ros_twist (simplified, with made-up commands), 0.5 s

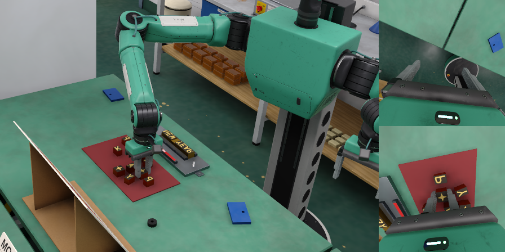R 627 -187 28, 0 1 -100, 97 -24 -1, 27. L 468 424 233, 0 0 -100, 0 -100 0, 110. Base. Camera 1672 721 1055, -70 -50 -52, -62 78 9

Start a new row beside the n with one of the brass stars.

right_twist: {linear: {x: -0.121, y: -0.065, z: 0.076}, angular: {x: 0.00, y: 0.00, z: 0.00}}
right_gripper: {position: 0.000}
left_twist: {linear: {x: 0.000, y: 0.000, z: 0.000}, angular: {x: 0.00, y: 0.00, z: 0.00}}
left_gripper: {position: 0.110}
cmd_vel: {linear: {x: 0.000, y: 0.000}, angular: {z: 0.000}}
